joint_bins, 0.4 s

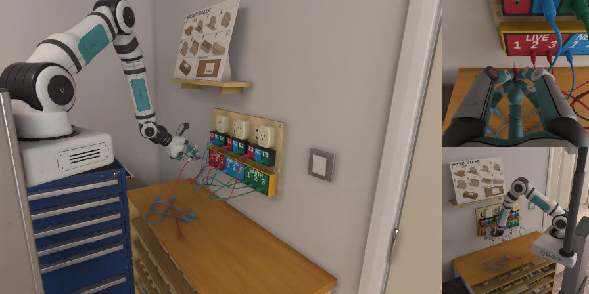R joints -17 49 113 54 -40 126, 674 50 222, 71 -32 -62, -70 -33 -64, 16, tips 0 -18 147, 17 -5 147, 4 8 144, 12 -17 93, -10 -1 144. Torso joints 942. Camera -250 -697 593, 81 53 -26, 55 -84 2

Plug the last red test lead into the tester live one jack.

137 143 110 121 132 127 20 128 128 128 128 128 128 128 128 128 128 128 128 128 128 128 128
